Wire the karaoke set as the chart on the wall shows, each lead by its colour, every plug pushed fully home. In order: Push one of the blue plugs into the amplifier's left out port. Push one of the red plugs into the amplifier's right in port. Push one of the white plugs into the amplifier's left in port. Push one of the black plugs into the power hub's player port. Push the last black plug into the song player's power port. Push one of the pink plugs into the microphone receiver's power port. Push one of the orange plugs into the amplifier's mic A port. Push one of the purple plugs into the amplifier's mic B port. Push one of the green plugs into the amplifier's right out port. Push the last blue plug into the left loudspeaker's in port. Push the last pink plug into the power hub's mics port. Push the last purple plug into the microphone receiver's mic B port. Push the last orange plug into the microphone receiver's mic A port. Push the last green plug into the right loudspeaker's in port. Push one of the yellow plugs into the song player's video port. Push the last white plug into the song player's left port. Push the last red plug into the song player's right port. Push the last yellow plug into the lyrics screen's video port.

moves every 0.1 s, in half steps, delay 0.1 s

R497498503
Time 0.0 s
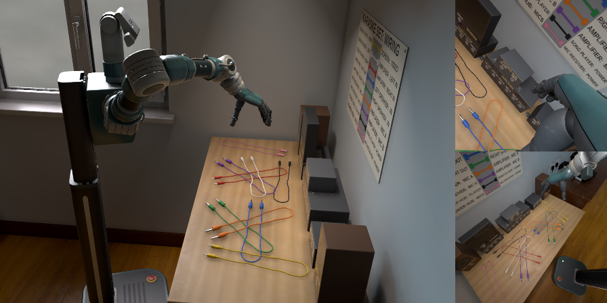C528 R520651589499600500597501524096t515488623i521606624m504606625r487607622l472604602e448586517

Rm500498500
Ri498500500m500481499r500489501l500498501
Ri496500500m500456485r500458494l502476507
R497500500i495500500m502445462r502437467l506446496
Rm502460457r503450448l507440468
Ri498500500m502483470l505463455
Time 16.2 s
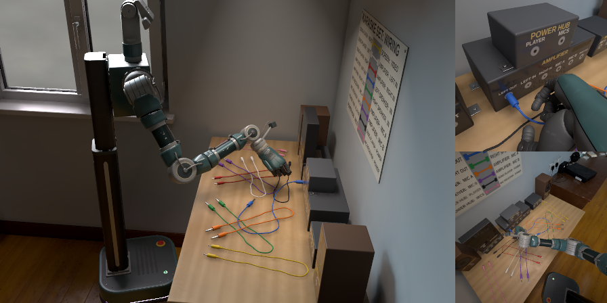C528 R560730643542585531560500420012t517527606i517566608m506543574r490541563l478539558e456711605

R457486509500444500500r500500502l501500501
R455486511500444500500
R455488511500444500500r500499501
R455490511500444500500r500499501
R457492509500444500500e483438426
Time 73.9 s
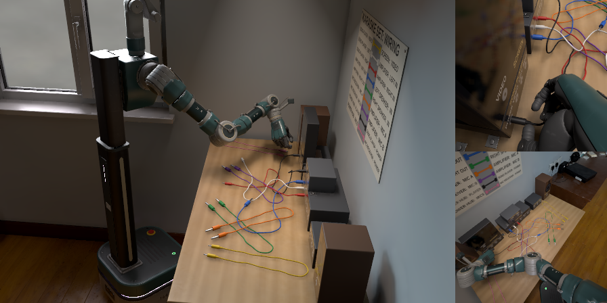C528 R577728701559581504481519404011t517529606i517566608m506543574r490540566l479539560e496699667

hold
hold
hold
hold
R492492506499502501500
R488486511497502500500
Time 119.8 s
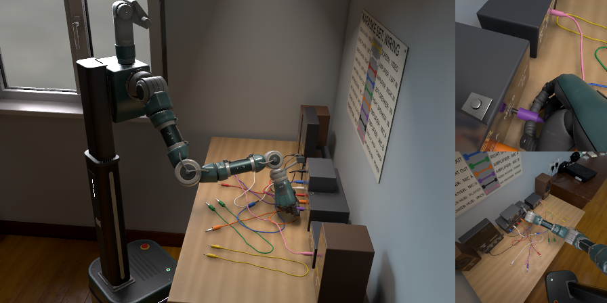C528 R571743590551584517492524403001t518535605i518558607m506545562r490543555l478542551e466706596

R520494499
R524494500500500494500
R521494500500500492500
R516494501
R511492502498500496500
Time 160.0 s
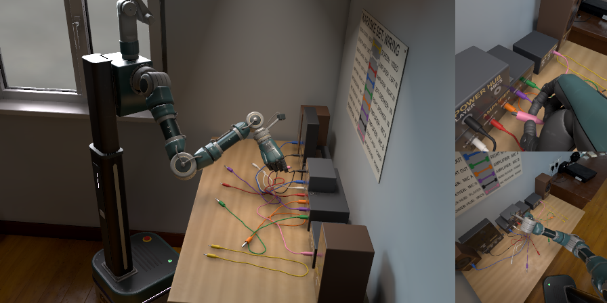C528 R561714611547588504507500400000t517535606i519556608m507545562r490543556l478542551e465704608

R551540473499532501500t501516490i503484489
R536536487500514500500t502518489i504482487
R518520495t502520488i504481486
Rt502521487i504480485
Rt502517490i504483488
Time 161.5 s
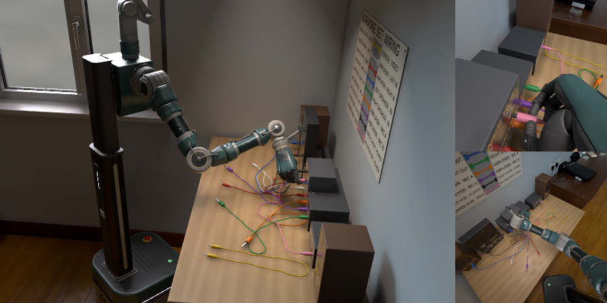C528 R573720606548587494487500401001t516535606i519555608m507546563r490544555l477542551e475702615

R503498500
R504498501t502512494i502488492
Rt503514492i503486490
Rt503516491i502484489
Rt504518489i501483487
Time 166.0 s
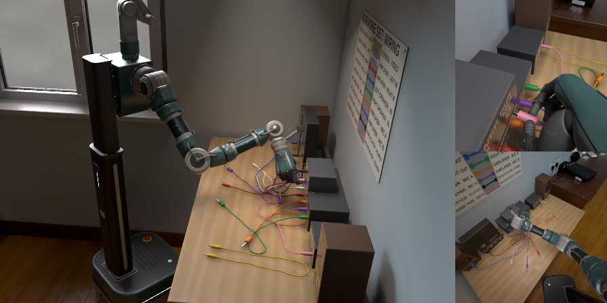C528 R572721606550586495487501401001t518535606i519556608m507545563r489543556l478542551e473704615

R499496499500488500500
R501496496500490500500
R504496498
R506498500
R507496501
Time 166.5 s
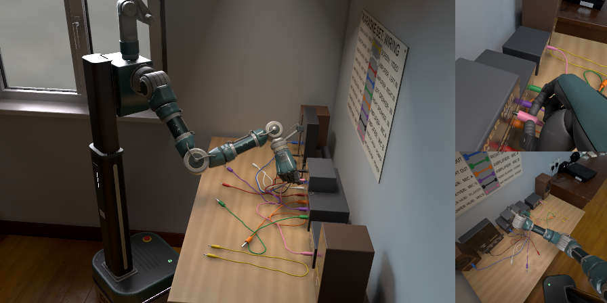C528 R573720606550587498493502400000t518535606i519556608m507545563r489543556l478542551e473703614

R506494500
R504492498t501511494i502489493
Rt502513493i503487491
Rt503515491i502485489
Rt503517490i501483488
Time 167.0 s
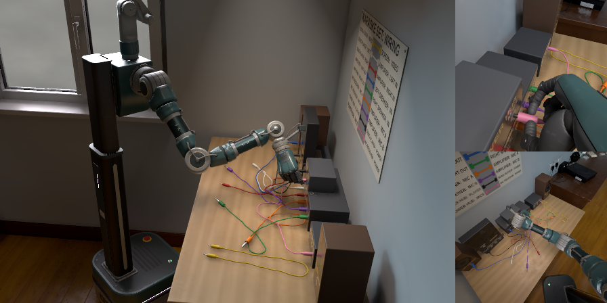C528 R574720606550587498493502400000t516535606i519556609m507545563r489543556l478542551e474703614

Rt504515492i503485490
Rt504517490i503483488
Rt504519488i504481486
Rt505521487i505480484
R500496503
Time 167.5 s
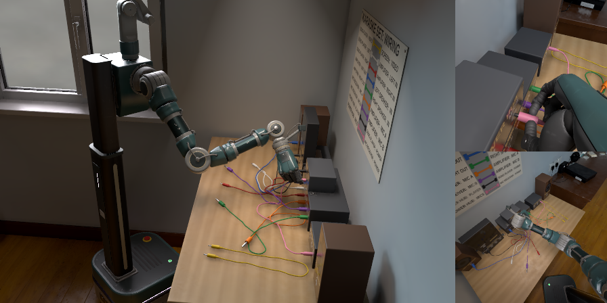C528 R574720606550587498493502400000t516535606i519556609m507545563r489543556l478542551e474703614

R502496504
R504496504
R509496502500500497500e510492498
R514496502500500494500
R517496502500500492500
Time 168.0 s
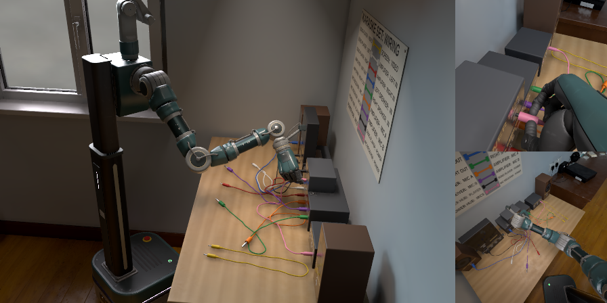C528 R575720606551586497492502400000t516535606i518556609m507545563r489543556l478542551e474702614

R520496502500500492500
R518496500500500492500
hold
R511494502
hold
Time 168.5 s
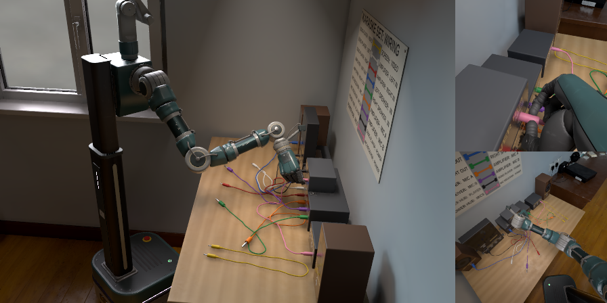C528 R576720606554584497492502400000t515535606i518556609m507545563r489543556l478542551e474702615

R511494502500498497500
hold
hold
R504496501t503512494i503488493
R496498499t500501500i500498500
R494500500t500499500i500501500
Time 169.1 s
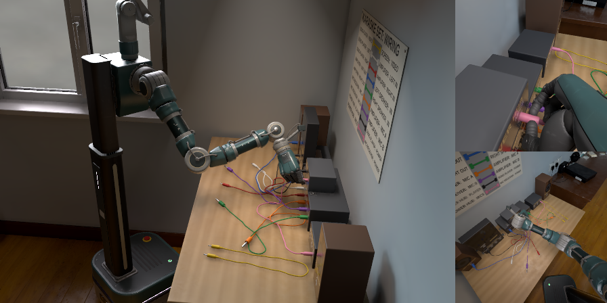C528 R576720606555583498493502400000t515535606i518556609m507545563r489543556l478542551e473703614

R496498502t500498500i500502500
R489488503t500497500i500502499
R479474508500496500500t500497501i500502500
R457460521499478501500t500493500i499509499m500499504r500499502l500499501
R439456534499458501500t501495500m500499506r500498506l501498504e441504455
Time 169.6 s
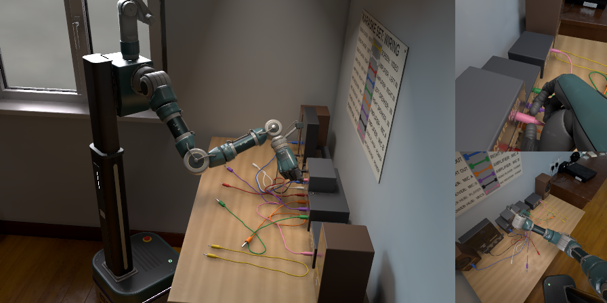C528 R572715608555583501499502400008t515530606i518561609m507544564r489543556l478542551e470704612

R430464545499448501500t502497500i499506499m500500507r500499504l501497504e427504453
R433478550499444501500i500501500m500500506r500498506l501499504e424506459
R435490554499444501500m500500505l500500503e423506466
R435498557499444501500l500500503e423502469
R436502559500444500500m499500502r500500502e425498473
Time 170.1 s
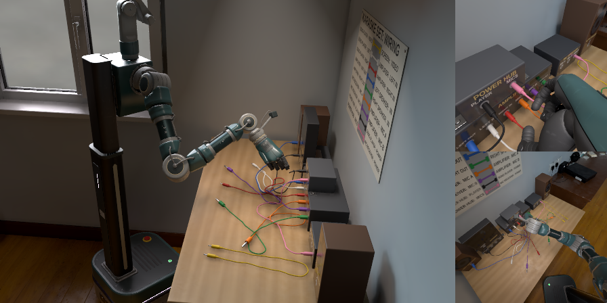C528 R554710622547584525546501411013t517527606i517567608m507544573r490540564l478540557e450705601

R438508560500442500500r500500502e428494473
R439512561499442501500m500500501l501500501e432488474
R439514561499444501500e438482474
R441518563500444500500e443478473
R441522563500444500500
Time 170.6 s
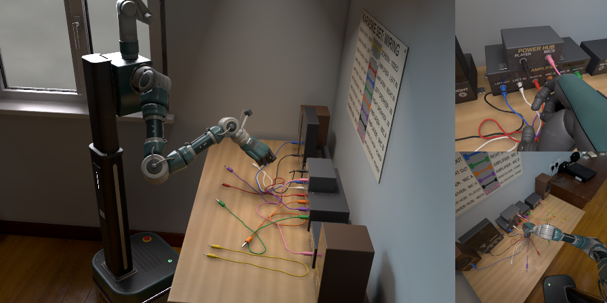C528 R538713638528585544584500445013t517527606i518567608m506544574r490540566l479540559e433701594

R444526562499444501500
R444528562499444501500
R445530564500442500500
R447532562499442499500
R448538561499444499500
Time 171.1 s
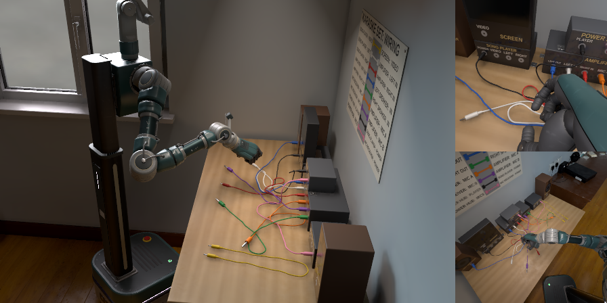C528 R522721654503586552600500494013t517527606i518567608m506544574r490540566l479540559e426693587

R451542561499444501500e525454466
R452544559499444501500
R455548556499444499500
R457554553499444499500
R463558547499446499500
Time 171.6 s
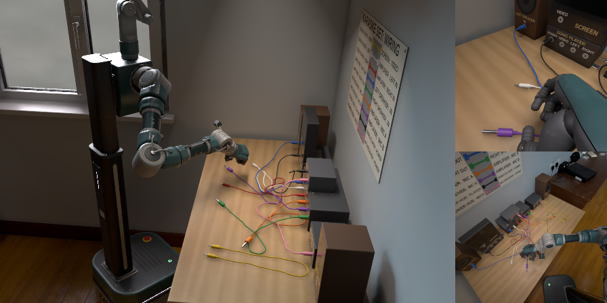C528 R508733669478586546590500543013t517527606i518567608m506544574r490540566l479540559e436683581

R475556534499462499500
R484550521500480500500
R491530510500492500500
hold
hold
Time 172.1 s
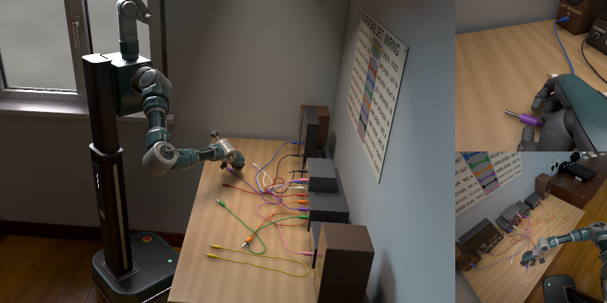C528 R504742673471587541580499559013t517527606i518567608m506544574r490540566l479540559e443683582

hold
hold
R500500503
R501502501
R501502501
R500500503
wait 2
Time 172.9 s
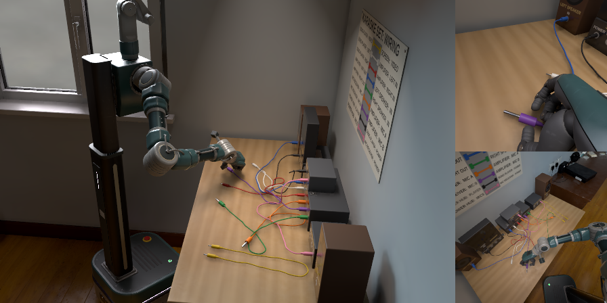C528 R505743673471587541581499559013t517527606i518567608m506544574r490540566l479540559e443684582

R502512504
R507526507
R507530507
R503528503
R499524501
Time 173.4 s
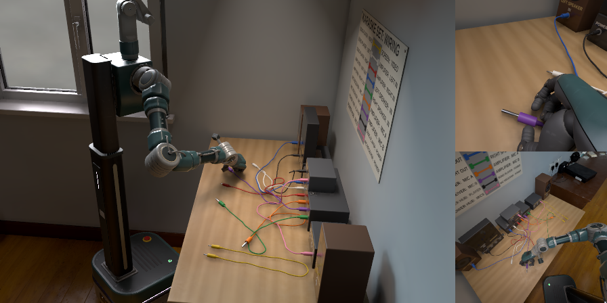C528 R506748674470586541580500559013t517527606i518567608m506544574r490540566l479540559e445686584

R497520503
R499510501
hold
hold
hold
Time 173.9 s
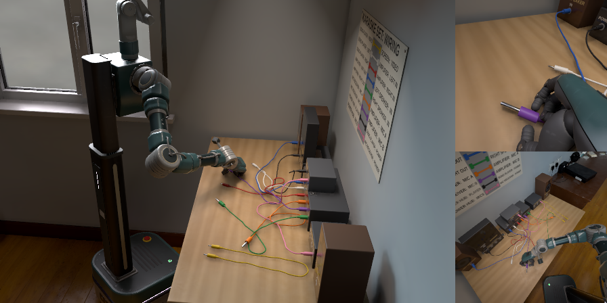C528 R506750674471587541581499559013t518527606i518566608m506544574r490540566l479540559e445687584

R499502501t499504501i500495500
R499498501
Rt500504500i501495500
Rt500503500i501495500
Ri501495500
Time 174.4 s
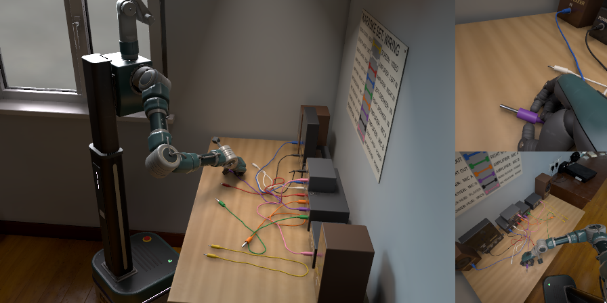C528 R506750674471587541581500559006t518531607i518561608m506544574r490540566l479540559e445687584

Rt500502500i500495500
Rt500502498i500496497
Rt501510494i502489493m500500497r500500497l500500498
R497498500t502514492i503487491
R497488500t501509496i502492495m500500497r500500497l501500497
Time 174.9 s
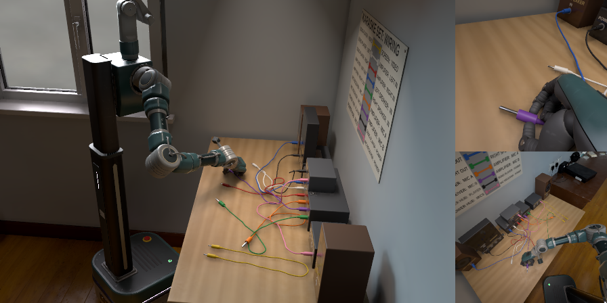C528 R506750674471587541581500559002t518533605i518557607m507544573r490540564l478540558e445687584

R498474496500502500500i502491496m500500497r500500497
R504444474500514500500m500500497l501501498
R510420450500530500500m500500497r500500497l500501498
R514418424500544500500e406502494
R518434408500552500500t501511494i501488493m500500497r500501497l500500498e384540522
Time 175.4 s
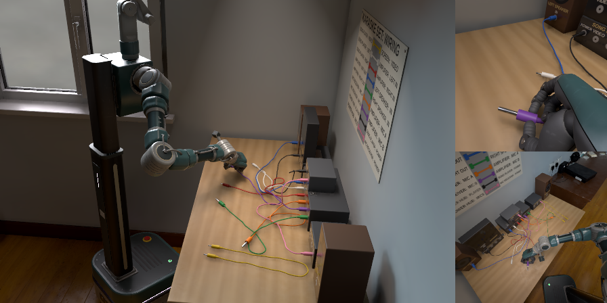C528 R508738667477587544588499547002t518534606i519558608m507544568r490540560l479541554e433683581

R521450396500556500500t502513493i502486492m500500497r500501497l500501498e388558544
R525462391500556503500t502515492i503485491m500500497l500501498e414544541
R528472388500556503500t502517491i504483489m500501498r500501498l500501498e439524529
R529478384500554500500t502519489i504481487m500501498
R529484384500554500500t503520488r500501499
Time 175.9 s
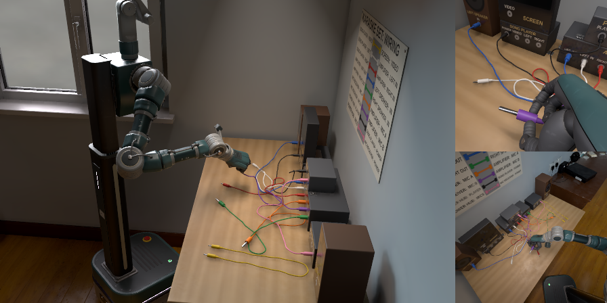C528 R516726639500586550600500499002t518534606i518557608m507544564r490541557l478542551e412692589

R529488384500554500500r500502499
R532492386500554500500
R534496385499554501500
R534500385499554501500
R535502386499554499500
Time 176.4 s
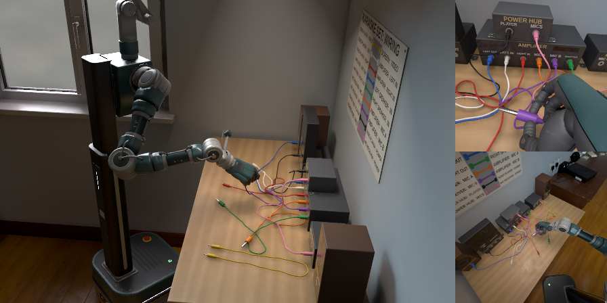C528 R525723608523586545588500453002t518534606i519558608m507545563r490543556l478542551e410697593

R537506388499554499500
R539508387500554500500
R541512389500554500500
R542516390499554501500e566518508
R544520394499554501500e574514507
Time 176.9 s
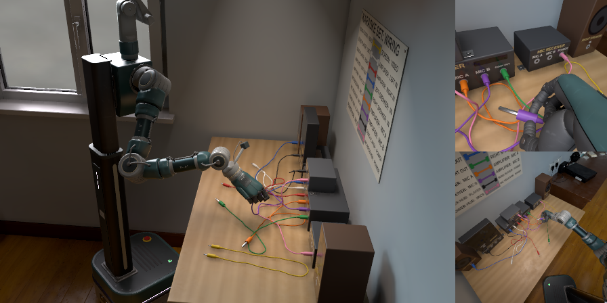C528 R536725578542586529557501418002t518534606i519558608m507545563r490543556l478542551e422703596

R546524396497554500500e584514508
R550530397497554500500e594512512
R554536401500554500500e606502514
R559546411500554500500e617492519
R561556423499550501500e621482521
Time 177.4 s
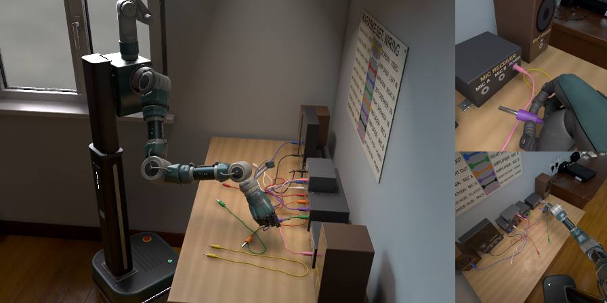C528 R549733549550586507513501401002t518534606i519558608m507545563r490543556l478542551e446704599

R553552451497534500500
R540540474497516500500
R521522492
hold
Rt503517490i504482488
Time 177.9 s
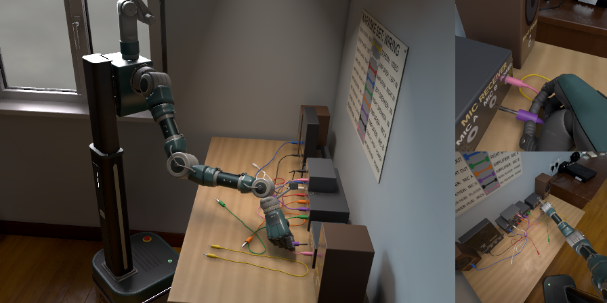C528 R560744539550587497492500400002t518534606i519558608m507545563r490543556l478542551e461701602

Rt502513493i503485491m500501499
Rt501509496i502489494r499501499l500501499
Rt501508496i502490494l500500499
hold
Rr500499500l501500501
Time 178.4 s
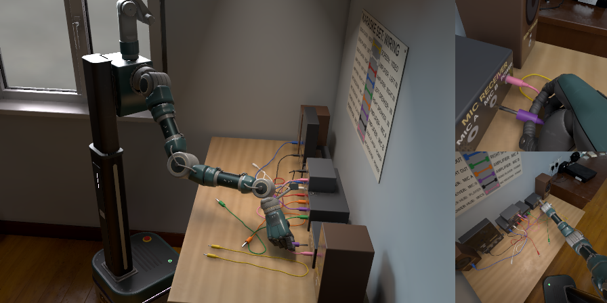C528 R560744539550587496492500400003t518534606i518558608m507546562r489544555l478542550e461701602

hold
hold
R503492500
R508488497
R508490497
R507496498
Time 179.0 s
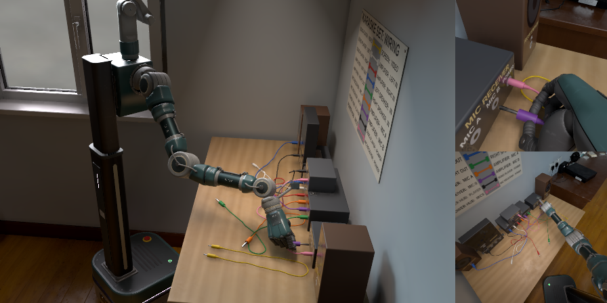C528 R561742538550586496492500400003t518534606i518558608m507546562r490543555l478542551e463700602

R507498501
R507498501
R507498501
R507498501
hold
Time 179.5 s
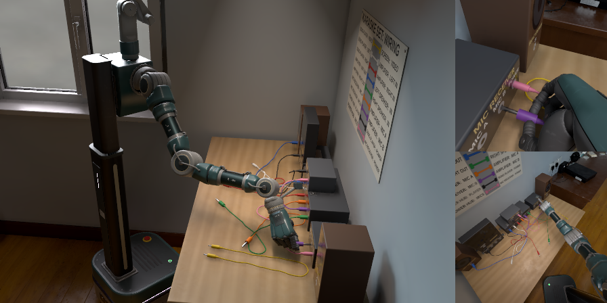C528 R563742538550587496492500400003t518534606i518558608m507546562r490543555l478542551e465698602

hold
hold
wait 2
R497498503
hold
hold
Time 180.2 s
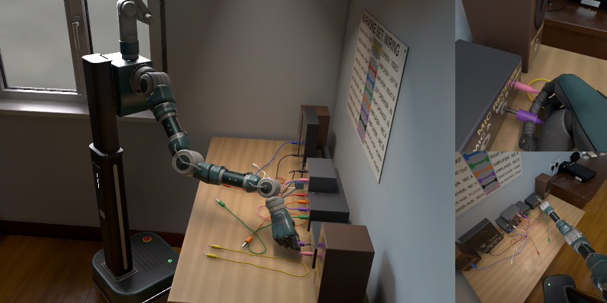C528 R564742538550587496492500400003t518534606i518558608m507546562r490543555l478542551e465698602

hold
hold
R501496501
R507496501
R513496501
R514494502
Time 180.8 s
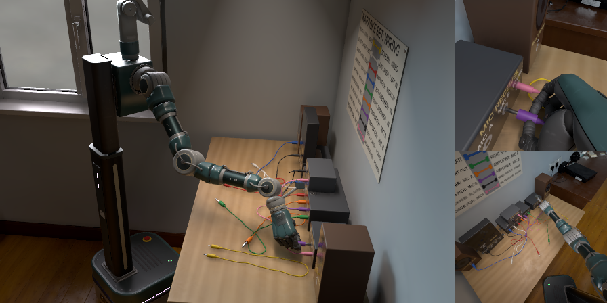C528 R565742538550587496492500400003t518534606i518558608m507546562r490543555l478542551e467697602

R516494501t501510495i503488493m500499501l500499500
R517494502t501512494i503486491
R513496504t501514493i501483489
R512492508t502516491i498481486
R509496508t505518490i503480485
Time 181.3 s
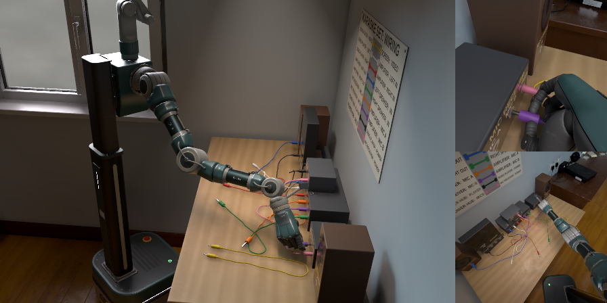C528 R567742538550587496492500400002t516535605i519558608m507545563r490543555l478542551e470696603

R510496507i505479485
R514496505498498496500i505479485
R519494503498498493500
R523494502500500492500
R526492501498500490500
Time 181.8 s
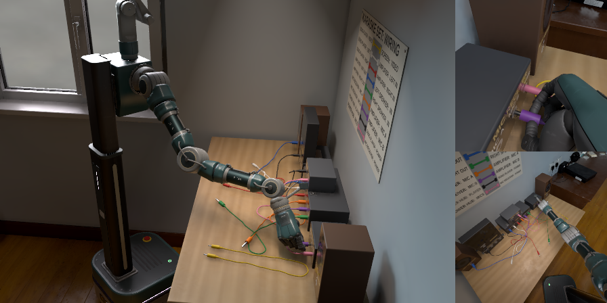C528 R569742538553585496492500400002t515535605i518558608m507545563r490543555l478542551e471695603

R520494502
R512492505498498496500
R509492505
hold
hold
R502496504t504514494i504483489
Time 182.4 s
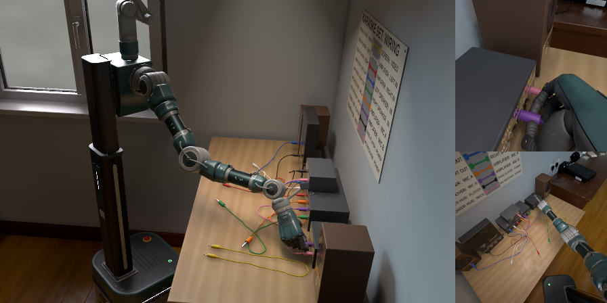C528 R571742538555584496492500400002t516535605i518558608m507545563r490543555l478542551e472695604

R496498504t501505498i501494497
R494498503t500499500i500501500
R496496504t500498500
R492488506t500497500i500501500
R483474509t500497500i500501499
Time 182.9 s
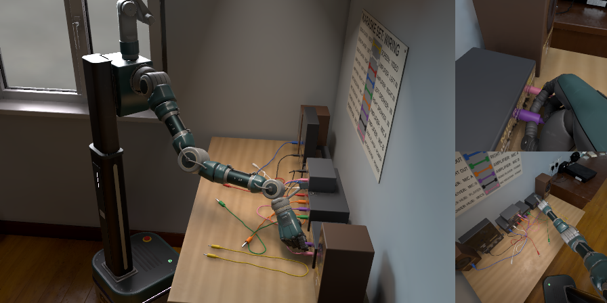C528 R570742538555583496493500400005t516533605i518561609m507545563r490543555l478542551e470696603

R463450526t500495501i500505499m500500502r500499501l500499501
R444436544i499506498m500499506r501497503e437530492
R434438562t501497501i499504500r500500505l501498505e429536498
R436452571i500501500m500500506r500499504l501499504e434536508
R442470577501494501500m500500506r500499507e440534513
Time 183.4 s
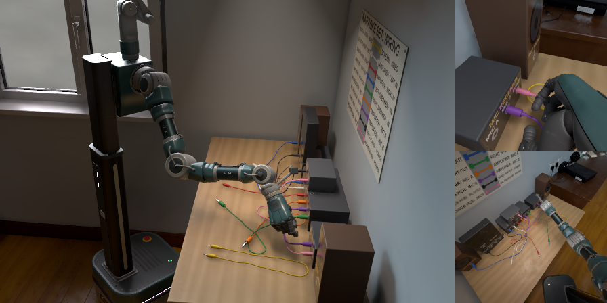C528 R558729548555583495492499400013t516528606i517567608m507544568r490541559l478540554e453705603

R449480572501486501500t501500500r500499505l501499503e441526512
R463490556500472500500r500500504e440512497
R475496537500458500500l501499502
R482498526500452500500r500500501l500500502
R484498523500450500500
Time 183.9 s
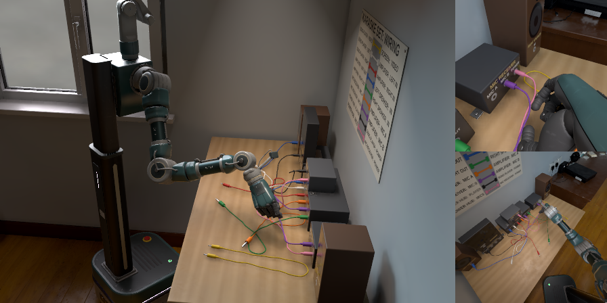C528 R548725563554584508515500401013t517527606i518567608m507544574r490540566l479538558e438708602

R487498523500454500500
R488498519500460500500
R492498512500476500500
hold
hold
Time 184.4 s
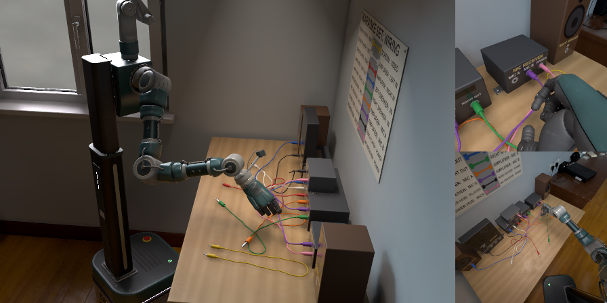C528 R545725567549584525545500411013t517527606i518567608m507544574r490540566l479539559e430704596

R500500503
hold
hold
R500500503
hold
R500500503
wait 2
B498497500
B491490500
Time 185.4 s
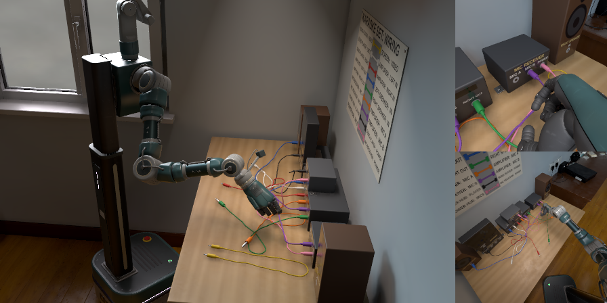C528 R545725567549584525545500411013t517527606i518567608m507544574r490540566l479539559e431704596

B481480500
B471470499
B464463499
B460458499
B459457500
